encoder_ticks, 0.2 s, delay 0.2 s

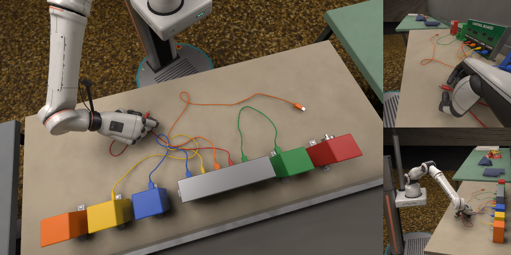R joints 58 56 68 5 104 -123, 460 -381 821, -26 44 -86, 87 50 0, 14, tips 24 41 155, 24 92 157, 9 62 106, -14 57 93, -30 55 84. Torso joints 479. Base. Camera 815 -380 1510, -29 16 -94, 60 80 -4
2709,2689,2817,2107,3236,644,14,24,41,155,24,92,157,9,62,106,-14,57,93,-30,55,84,479,0,0,2048

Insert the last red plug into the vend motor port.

2709,2692,2818,2110,3232,643,11,24,44,155,25,88,156,9,62,106,-14,57,93,-30,55,84,479,0,0,2048
